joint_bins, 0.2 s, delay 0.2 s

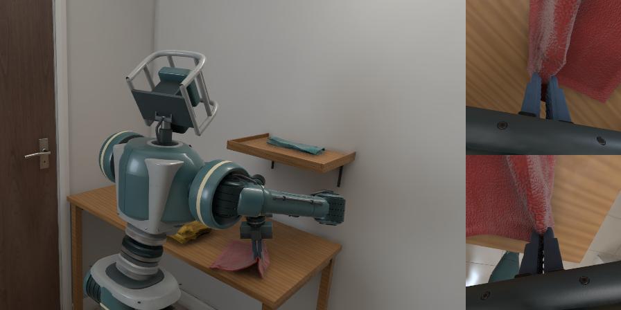R joints 81 37 -104 120 -111 84 53, 362 -135 83, 8 -12 -99, 56 -82 14, 4. L joints 75 9 -90 69 76 -74 -85, 530 -19 77, 9 -12 -99, -55 82 -15, 8. Torso joints 409. Base. Camera -679 -835 754, 75 62 -24, 65 -76 8

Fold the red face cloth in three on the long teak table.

135 126 127 134 125 134 116 0 129 144 130 157 117 130 161 10 128 128 128 128
